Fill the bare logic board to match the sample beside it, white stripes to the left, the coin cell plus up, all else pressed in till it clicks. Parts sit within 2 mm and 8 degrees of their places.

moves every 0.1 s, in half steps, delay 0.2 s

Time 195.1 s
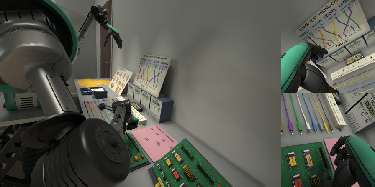C519 R492606390499600500543500590021t517522607i517573608m506544574r490540566l479539560e479545284 L452500480499600499417499445096t515512623i521394624m504394625r487393622l472396602e376511489

R588502502497582496500t500501500e488550557
R586504502498582498500t500499499e493548569
R586508504500580498500t500503499i500496499m500500499r500500498l500500499e495546578
R584512504500572498500t500500499i500499500m500500501r500500499l500499500e499538580
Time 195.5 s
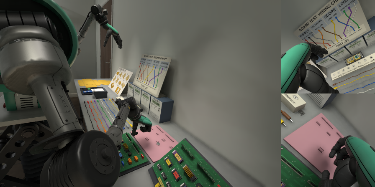C519 R510606391499600500586501550018t517523607i517570608m506544574r490540566l479539560e476556295 L452500480499600500417499445096t515512623i521394624m504394625r487393622l472396602e376511489

R582516505498560498500t500503499i500497498m500500499r500500499l500500499
R564526504498546498500t501500501i500502500m500500501r500500501l500500501
R545534502498532498500
R522536500498518498500t500499501
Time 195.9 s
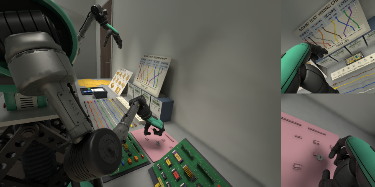C519 R528609392499600500600501504015t517525605i517567607m506544574r490540565l479539559e476562310 L452500480499600500417499445096t515512623i521394624m504394625r487393622l472396602e376511489

R508528500
R500516500
R498506500
hold
